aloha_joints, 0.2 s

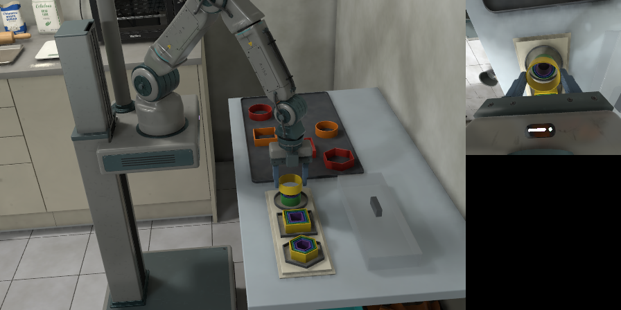R joints 36 36 -1 115 0 29 54, 426 -274 78, -1 -1 -100, 100 0 -1, 66. Torso joints 551. Base. Camera 255 -1524 949, 1 85 -52, 100 -5 -6
[0.628, 0.623, -0.014, 2.006, 0.000, 0.514, 0.934, 0.60, 0.551, 0.000, 0.000, 0.000]

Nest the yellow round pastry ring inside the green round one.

[0.628, 0.635, -0.014, 2.004, 0.001, 0.504, 0.934, 0.56, 0.551, 0.000, 0.000, 0.000]
